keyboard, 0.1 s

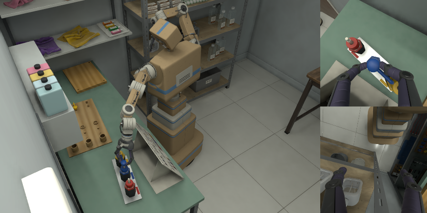R -36 1163 2005, 0 100 0, -68 0 -73, 126, tips 0 -74 146, 0 74 147. L -210 1232 877, -17 91 -38, -92 0 40, 23, tips 0 20 144, 0 -20 146. Base. Camera 1400, 0 68 73, 100 1 0

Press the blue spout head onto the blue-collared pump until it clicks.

L> r1 x15 thumb 0 3 2 index 0 -4 4
